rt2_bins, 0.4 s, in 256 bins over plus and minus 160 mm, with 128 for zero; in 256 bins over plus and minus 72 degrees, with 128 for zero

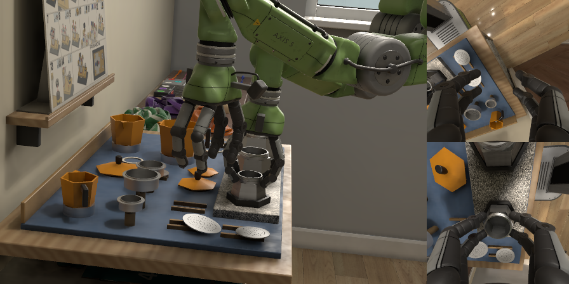R 375 145 912, 8 -1 -100, -100 -1 -8, 38, tips 19 -27 147, 18 27 146, -18 28 147, -18 -28 146. L 438 402 1018, 0 0 -100, 50 87 0, 60, tips 19 38 147, 18 -38 147, -18 -38 147, -18 38 147. Base. Camera 343 1445 1329, 8 -96 -26, -99 -10 8

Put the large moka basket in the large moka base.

0 128 123 142 128 128 128 164 128 127 128 128 128 128 128 128 128 128 128 128 136 117 124 128 128 132 110 128 133 128 128 123 128 128 123 128 128 133 128 128 128 128
